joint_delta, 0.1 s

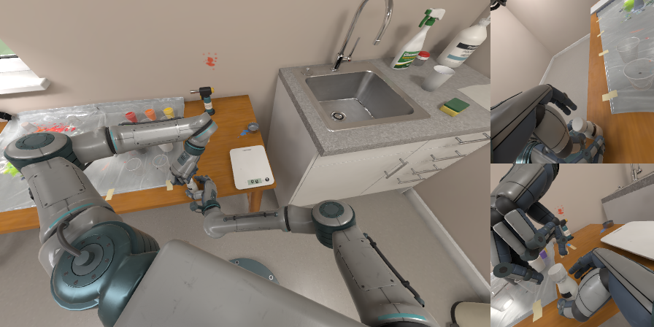R joints 62 -12 60 85 -39 70 -19, 345 344 814, 7 91 -41, 100 -7 3, 50, tips 15 15 122, 21 80 123, 4 79 123, -12 80 119, -28 80 107. L joints 90 76 74 116 35 145 -42, 344 351 878, 0 0 -100, 91 -42 0, 46, tips 15 -17 121, 24 -78 123, 6 -78 122, -8 -31 78, -18 -32 70. Torso joints 811. Camera 116 27 1456, 52 21 -83, 37 -93 0

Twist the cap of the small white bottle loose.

R491505501497474494530499t499501500i500500500m500500500r500500500l500500500 L423522594440643449706501t500500500i500500500m500500500r500500500l500500501 T497
